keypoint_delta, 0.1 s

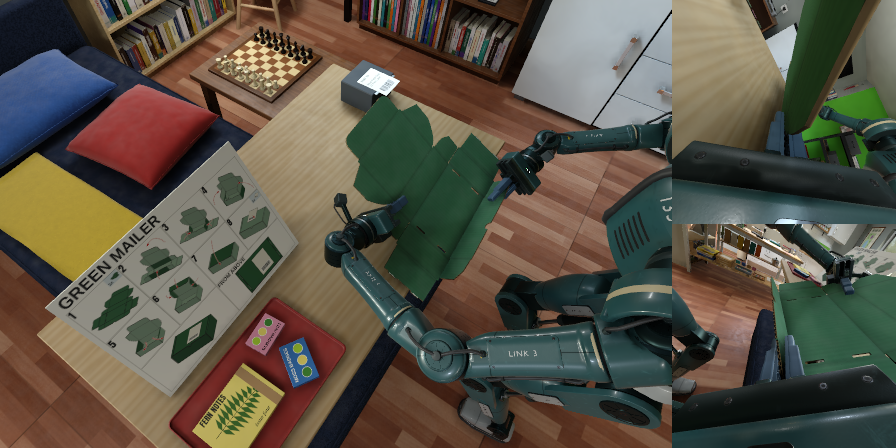R 408 873 624, -70 24 -67, -65 -59 47, 6. L 154 809 570, 70 16 70, 52 -79 -33, 3. Base. Camera 1704, 0 85 53, 100 0 0

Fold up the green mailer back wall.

R500499500498497501505503495 L503501499491519505491505506 B500500500
